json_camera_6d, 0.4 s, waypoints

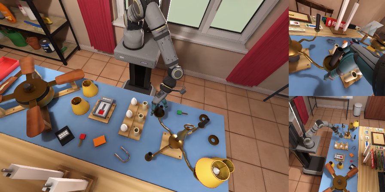R 78 79 699, 11 81 58, -90 33 -29, 52, tips 13 -5 105, 13 84 105, 5 37 61. Base. Camera 1511, 6 -55 -83
{"arm": {"position": [0.078, 0.079, 0.699], "rotation": [0.425, 0.493, -0.759, -0.899, 0.329, -0.290], "gripper": 0.052, "thumb": [0.013, -0.005, 0.105], "index": [0.013, 0.084, 0.105], "middle": [0.005, 0.037, 0.061]}, "base": [0.000, 0.000, 0.000]}

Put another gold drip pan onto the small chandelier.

{"arm": {"position": [0.071, 0.018, 0.679], "rotation": [0.493, 0.434, -0.754, -0.856, 0.399, -0.330], "gripper": 0.052, "thumb": [0.013, -0.004, 0.105], "index": [0.013, 0.083, 0.106], "middle": [0.005, 0.037, 0.062]}, "base": [0.000, -0.001, 0.000]}
